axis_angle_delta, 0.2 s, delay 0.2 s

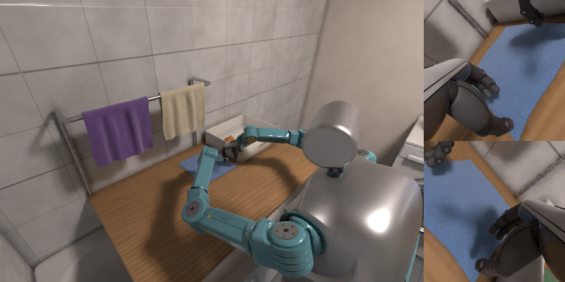R 672 -151 53, 2 0 -100, 99 17 3, 48, tips 15 15 124, 22 78 125, 4 79 125. L 670 37 54, 2 -1 -100, -93 36 -3, 48, tips 15 -15 124, 21 -78 125, 4 -79 125. Base. Camera 4 574 762, 64 -57 -51, -67 -74 -1

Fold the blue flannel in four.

right position: 0.0 0.0 -0.4; rotation: -0.03 0.99 -0.10 0.2; gripper: 4.8; thumb: 0.0 0.0 0.0; index: 0.0 0.0 0.0; middle: 0.0 0.0 0.0
left position: 0.3 -0.1 -0.4; rotation: 0.30 -0.30 0.90 0.4; thumb: 0.0 0.0 0.0; index: 0.0 0.0 0.0; middle: 0.0 0.0 0.0
base: 0.0 0.0 0.0
